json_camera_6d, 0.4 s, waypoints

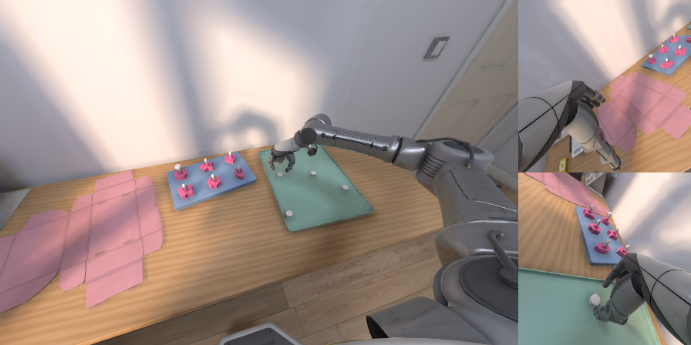R 87 -16 794, 0 71 70, -97 -18 18, 25, tips 14 22 134, 16 79 136, 7 47 80, -11 44 72. L -567 118 264, 0 71 70, 26 68 -69, 104, tips 9 10 133, 25 -112 135, 7 -113 135, -11 -113 131. Base. Head -15 44. Camera 596, 0 -71 -70
{"right": {"position": [0.087, -0.016, 0.794], "rotation": [-0.251, 0.680, -0.689, -0.968, -0.177, 0.178], "gripper": 0.025, "thumb": [0.014, 0.022, 0.134], "index": [0.016, 0.079, 0.136], "middle": [0.007, 0.047, 0.080], "ring": [-0.011, 0.044, 0.072]}, "left": {"position": [-0.567, 0.118, 0.264], "rotation": [0.967, -0.180, 0.183, 0.256, 0.676, -0.691], "gripper": 0.104, "thumb": [0.009, 0.010, 0.133], "index": [0.025, -0.112, 0.135], "middle": [0.007, -0.113, 0.135], "ring": [-0.011, -0.113, 0.131]}, "base": [0.000, 0.000, 0.000], "head": [-0.259, 0.774]}

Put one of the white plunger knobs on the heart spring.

{"right": {"position": [0.087, -0.004, 0.807], "rotation": [-0.251, 0.680, -0.689, -0.968, -0.177, 0.178], "gripper": 0.018, "thumb": [0.015, 0.027, 0.134], "index": [0.016, 0.073, 0.136], "middle": [0.007, 0.047, 0.080], "ring": [-0.010, 0.044, 0.071]}, "left": {"position": [-0.566, 0.118, 0.264], "rotation": [0.967, -0.180, 0.183, 0.256, 0.677, -0.690], "gripper": 0.104, "thumb": [0.009, 0.010, 0.133], "index": [0.025, -0.112, 0.135], "middle": [0.007, -0.113, 0.135], "ring": [-0.011, -0.113, 0.131]}, "base": [0.000, 0.000, 0.000], "head": [-0.259, 0.774]}
